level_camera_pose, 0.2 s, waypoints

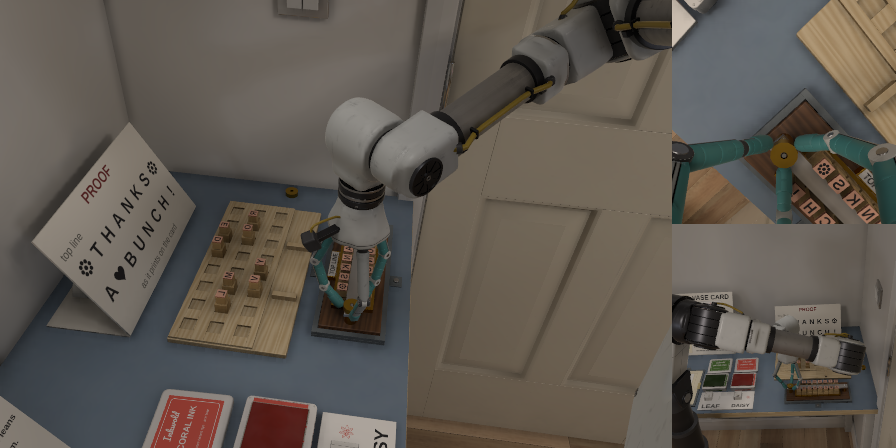R 53 637 575, 0 100 -1, -17 1 99, 24, tips 0 -18 199, 16 9 199, -17 10 200. Base. Camera 691, 3 64 77, 100 -5 0
R513659394500600499483501599024t500500500i500500500m500500500 B500500500

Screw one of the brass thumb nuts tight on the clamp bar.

R513659394500600499483501599005t500515494i481489492m520488492
